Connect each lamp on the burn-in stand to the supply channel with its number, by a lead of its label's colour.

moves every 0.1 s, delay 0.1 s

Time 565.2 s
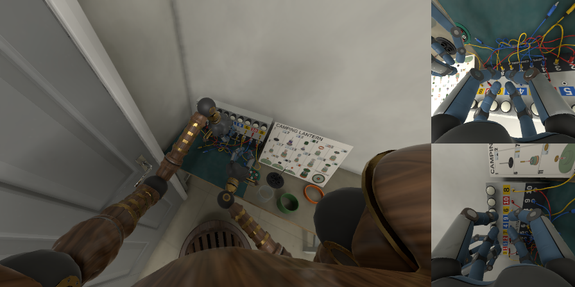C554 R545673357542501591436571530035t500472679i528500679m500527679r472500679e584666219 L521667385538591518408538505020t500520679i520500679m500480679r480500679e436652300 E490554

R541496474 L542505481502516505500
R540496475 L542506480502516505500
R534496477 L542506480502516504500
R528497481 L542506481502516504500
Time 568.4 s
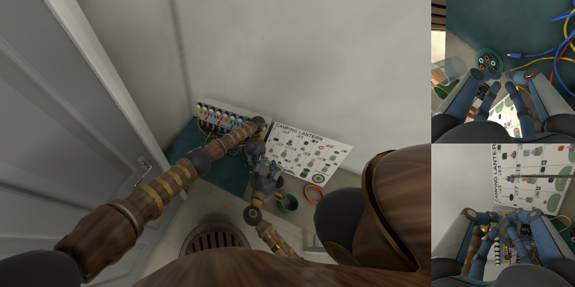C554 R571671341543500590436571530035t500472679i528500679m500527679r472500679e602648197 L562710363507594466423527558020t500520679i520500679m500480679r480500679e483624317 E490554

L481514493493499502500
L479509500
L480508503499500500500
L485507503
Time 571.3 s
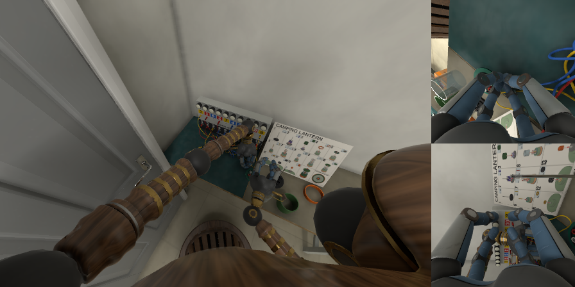C554 R571671341543500590436571530035t500472679i528500679m500527679r472500679e602648197 L551719363505591458422530555000t500509680i510500680m500492680r488497681e482624317 E490554

Lt500475483i464500473m499536473r538503472
L501498498501500500500t500471479i460500468m499540468r542503467
L504495497503500499500t500469477i457500464m500543464r546503462
L507490496505500498500t500473481i462499471m500537471r540503469
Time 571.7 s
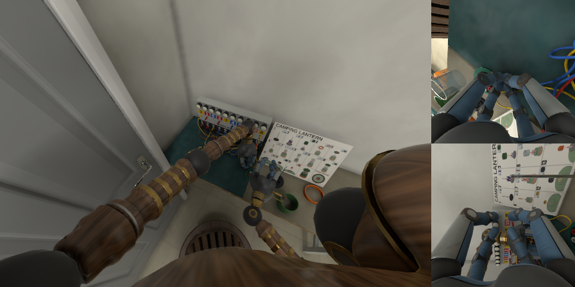C554 R571671341543500590436571530035t500472679i528500679m500527679r472500679e602648197 L552718362505591459422529556000t500509680i510501680m500492679r488497681e482624316 E490554

L509486494506499497500t500478486i469499479m500530479r533503477
L510483494507497496500t500482489i475499484m500524484r527503483e477518496
L509481494507495496500t500481488i472499482m500527482r530503481e478517495
L505481495505491496500t500477485i468499477m499531477r534503476e479517493
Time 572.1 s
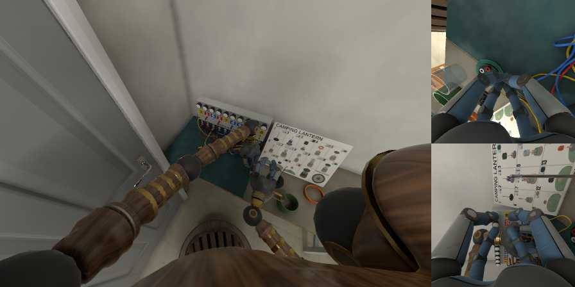C554 R571671341543500590436571530035t500472679i528500679m500527679r472500679e602648197 L557712361511594469422527556000t500510680i510501680m500492680r488497681e473632315 E490554

L502482496503487496500t500474482i463499473m500536473r539503471e480516492
L497483497502484497500t500471480i460499469m500539469r542503467
L495483498501483497500t500469477i456499464m500543464r546503462
L494483498501483497500t500466474i453499459m500546459r549503457
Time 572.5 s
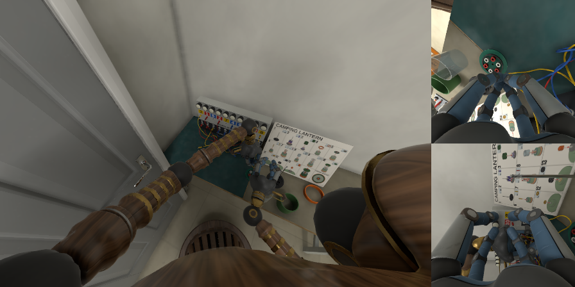C554 R572671341543500590436571530035t500472679i528500679m500527679r472500679e602648197 L558704360521595478413529540000t500509680i510501680m500492680r488497681e463640311 E490554

L495483497501482497500
L495483498501482497500
L495483498501483497500
L495484498501483497500
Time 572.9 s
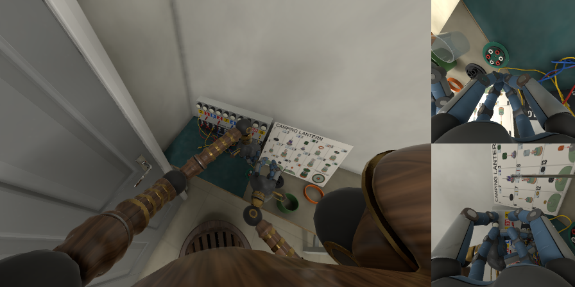C554 R572671341543500590436571530035t500472679i528500679m500527679r472500679e603648197 L556697360530594487407532516000t500509680i510501680m501492679r489496681e456648305 E490554

L495484497501482497500
L495483498501482497500
L496483498501483497500
L496483497501483497500
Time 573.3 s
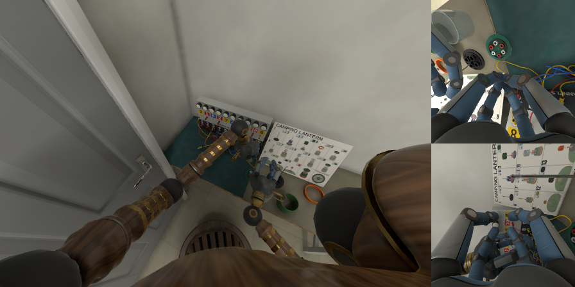C554 R572671341543500590436571530035t500472679i528500679m500527679r472500679e603648197 L554689360537593498407537490000t500509680i510501680m501492679r489496681e453654298 E490554

L495483497501483497500
L495485498500483497500
L494487500499483497500
L493490502497484497500
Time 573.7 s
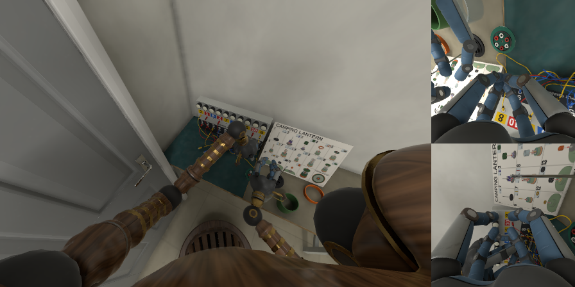C554 R572671342543500590436571530035t500472679i528500679m500527679r472500679e603648197 L552683360541591508415541466000t500509680i510501680m501492679r489496681e451658292 E490554

L493492504495484496500
L492495506493485495500
L490497508492486495500
L489499509491486495500
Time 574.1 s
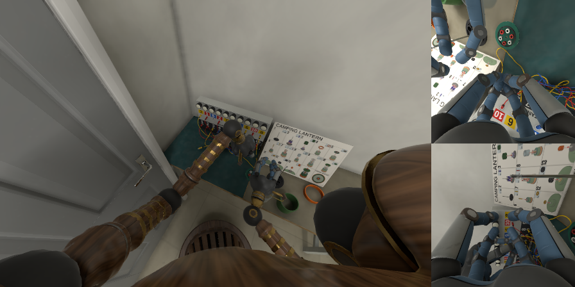C554 R572671342543500590436571530035t500472679i528500679m500527679r472500679e603648197 L549680363544589511429542444000t500509680i510501680m501492679r489496681e451660289 E490554

L490499508491486494500
L490499509491486494500
L490499509491485494500
L490499508491485494500
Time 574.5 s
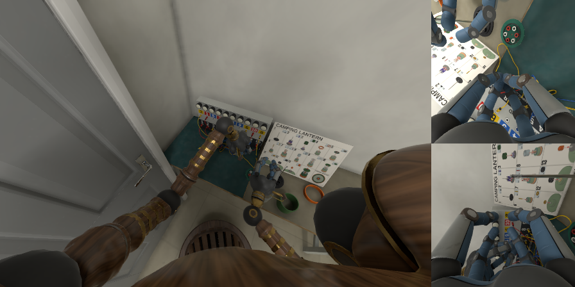C554 R572671342543500590436571530035t500472679i528500679m500527679r472500679e603648197 L545680367550586508447538424000t500509680i510501680m501492679r489496681e450660288 E490554

L489499508491486494500
L489499509491486494500
L490499509491486495500t500469477i457499464m499542464r545504462
L490499508491486495500t500466474i453499459m499545459r548504457
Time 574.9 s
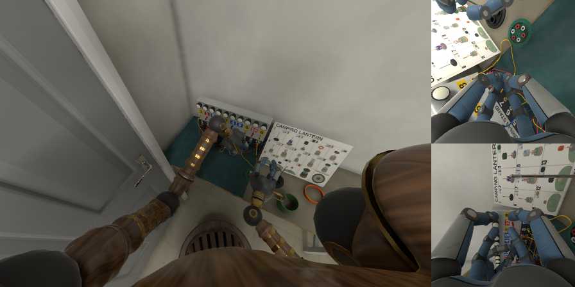C554 R572671342543500590436571530035t500472679i528500679m500527679r472500679e603648197 L541680372556583508469530410000t500509680i510501680m501492679r489496681e449661286 E490554

L490499508491486494500
L490500508491486494500
R499499499 L489499508491485494500
R495500501 L490499508491485494500
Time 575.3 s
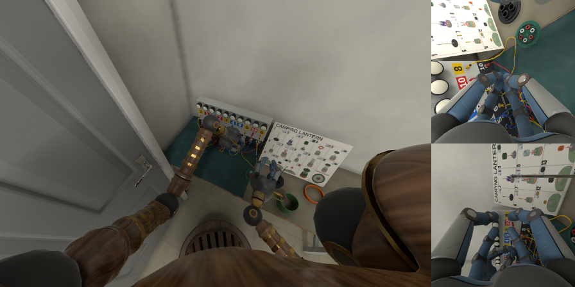C554 R572671342543500590436571530035t500472679i528500679m500527679r472500679e603648197 L537680376561579509492517402000t500509680i510501680m501492679r489496681e448662285 E490554

R489500504500498500500 L490499509492486494500
R480501509500496500500e499509513 L489499509492486494500
R473503512500495500500 L489499508491486494500t500468476i455499462m499544462r547504460
R465503516500494500500 L490500508491486494500
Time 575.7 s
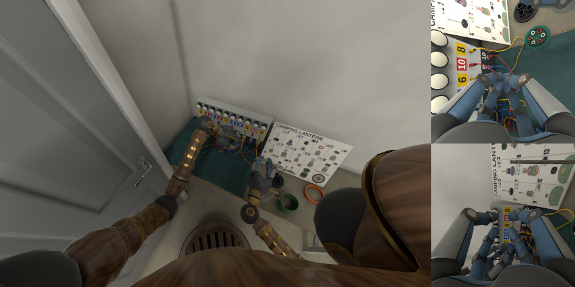C554 R565672345539500592435571528035t500472679i528500679m500527679r472500679e602650200 L533679380566574513515504401000t500509680i510501680m501492679r489496681e447663283 E490554

R459503519500493500500 L490499508491486495500t500466474i453499459m499545459r548504457
R457504521500492500500 L490498508491485495500
R456504521500491500500 L490499508491485494500
R457504521500491500500 L490499508491486494500
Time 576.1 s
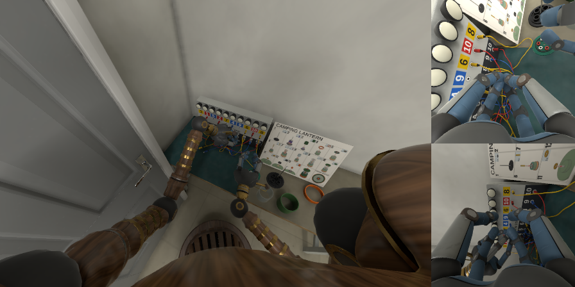C554 R548674354530500595433571521035t500472679i528500679m500527679r472500679e597658209 L529679384568571517536487408000t500509680i510501680m501492679r489496681e447664281 E490554

R457504520500492500500 L491499508491486494500
R462503518500493500500 L492499507492487495500
R468502515500493500500 L493499505494490496500
R477502510500495500500 L494499503496493497500t500468476i455499462m499544462r547504460
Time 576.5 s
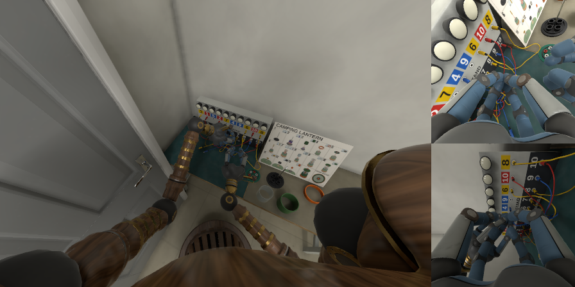C554 R530676363519500598431571514035t500472679i528500679m500528679r472500679e590665219 L526679388570568522552472419000t500509680i510501680m501492679r489496681e446665279 E490554

R485501506500496500500 L496499502497495498500t500473481i462499470m499537471r540504469
R493500502 L498498500499497499500t500478486i469499478m499530479r533504477
L499498499500499499500t500482489i474499483m499524484r527504482
R499499499 L500499499
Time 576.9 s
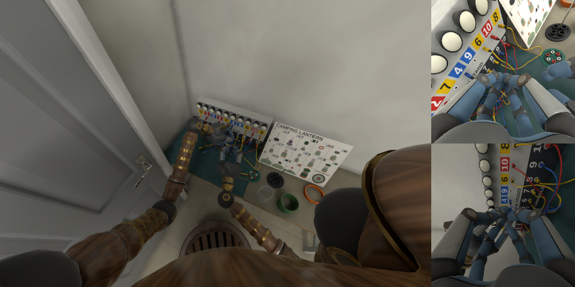C554 R524676366515500599430571511035t500472679i528500679m500528679r472500679e587667223 L524679389571567524556468424000t500509680i510501680m501492680r488497681e446665278 E490554

R499499499 L500500499500500500500i474499483
hold
L499499499
R500501503501501500500
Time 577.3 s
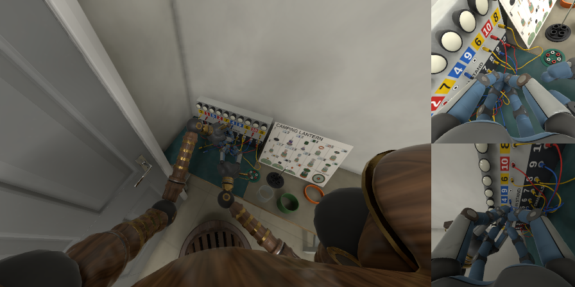C554 R524676366514500599430571510035t500472679i528500679m500528679r472500679e587667223 L525679390571567524557467424000t500510680i511501680m501492680r488497681e446666278 E490554

R500503509502502500500
R500506516504502500500
R501508520504502499500t500502500i498500500m500499500r502500500
R501509519503502499500t500504498i493500497m500494497r507500497
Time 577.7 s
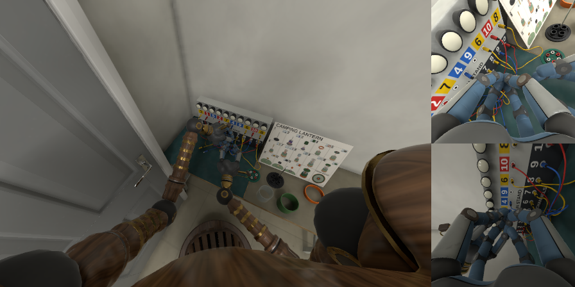C554 R524678371517495598431570515035t500472679i528500679m500527679r472500679e585669227 L524679390571567524557467424000t500510680i511501680m501492680r488497681e446665278 E490554

R502509517t500501500i498500500m500499500r502500500
R502507514t500501500i498500499m500498499r503500499
R503504512t500508497i489500495m500489495r512500494
R502503508t500502501i499500501m500498501r501500501
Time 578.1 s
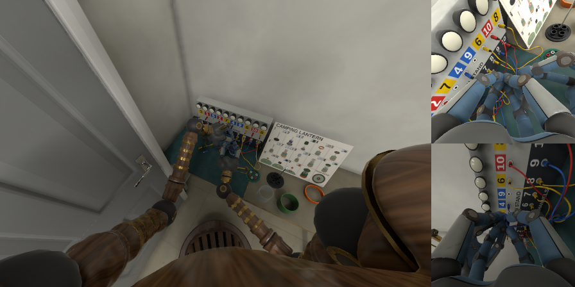C554 R525682379519493598431570518029t500475678i524500678m500524677r477500678e580671232 L524679389571567524557467424000t500510680i511501680m501492680r488497681e446666278 E490554

R500501505t500504498i494500497m500494497r507500497
R500500503t500497502i505500503m500505503r494500503
hold
Ri504500503m500505504r493500503
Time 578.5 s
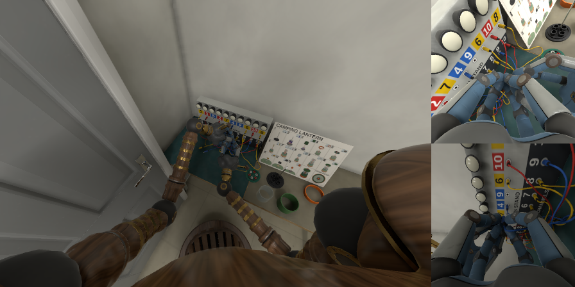C554 R526683382518494598431570517023t500478678i521500677m500521677r481500677e579671233 L524679390571567524557467424000t500510680i511501680m501492680r488497681e446666278 E490554

Rt500501500i500500501m500501501r497500502
Rt500505500i496500500m500496500r502500501
Ri495500500m500495500
Rt500504500i495500500m500495500r504500500
Rt500504500i495500500m500495500r504500500
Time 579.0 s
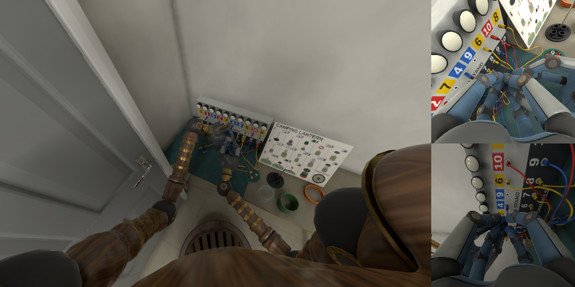C554 R526683381518494598431571517020t500481679i520500679m500521679r480500679e579671233 L524679390571567524556467424000t500510680i511501680m501492680r488497681e446666278 E490554

Rt500504500i495500500m500494499r505500500
Rt500504500i494500500m499493499r506500500 Lt500480488i472499481m499527482r530503480
Rt500504500i500500499m499493499r507501499 Lt500477485i467499477m499531477r534503476
Rt500505500m499493499r508501498 Lt500474482i463499472m499535473r538503471
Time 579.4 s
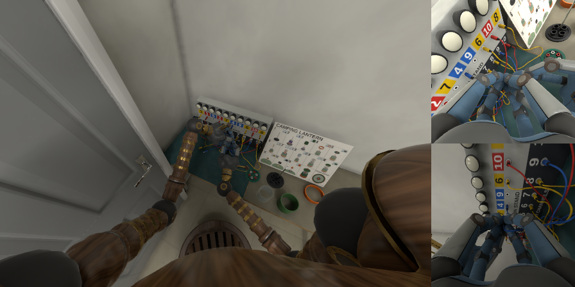C554 R526683381518494598431571517011t500486679i516500680m501517680r481499680e579671233 L525679390571566524556467424000t500509680i511501680m501492680r488497681e446665278 E490554

Rt500499500i501500499m499493499r509501498 Lt500471480i459499468m499539469r542504467
Rm498498499r510501498 Lt500469477i456499463m499542464r545504462
Rt500499499r510501497 Lt500466474i453499458m499546459r549504457
Rt500505498i495500497m498491495r510501494
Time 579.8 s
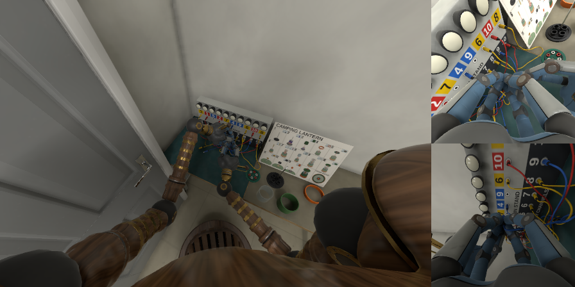C554 R526683381518494598431571517008t500486679i517500679m502513681r484499682e579671233 L525679390571566524557468424000t500509680i510501680m501492679r488496681e446665278 E490554

Rt500509496i488500494m498484492r516501490
Rt500506498i493500497m498489495r512501493 Li453499459
Rt500504498m499490495r506501496
Ri495500497r506501497
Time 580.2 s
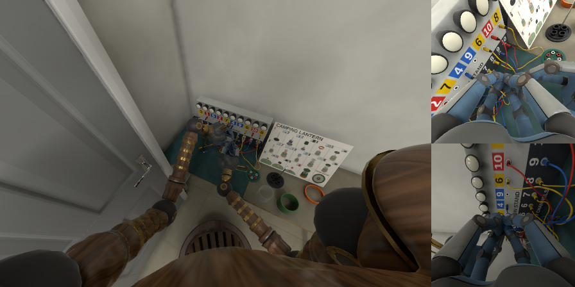C554 R526683381518494598431571517003t500489678i514500678m501511679r491499678e579671233 L525679390571566524557467424000t500509680i510501680m501493679r489496681e446665278 E490554

hold
hold
L499499498
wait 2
Lt500469476i456499462m499542463r545504461
Lt500484487i473499479m499524480r527504478
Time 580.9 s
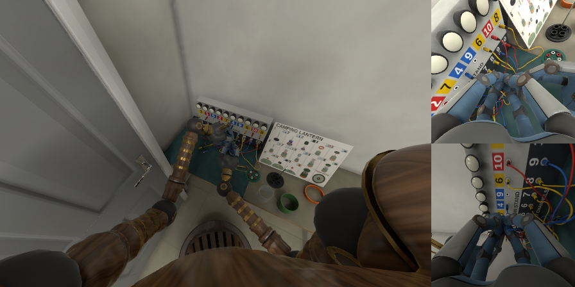C554 R526683381518494598431571517003t500489678i514500678m501511680r491500678e579671233 L525679390571566524557467424000t500509679i511501680m501493679r489496681e446665278 E490554

Lt500503496i499499494m499498495r502504493
Lt500512500i510499499m499487500r491504499
Lr492504500
Ri494500497m498490495r507500496
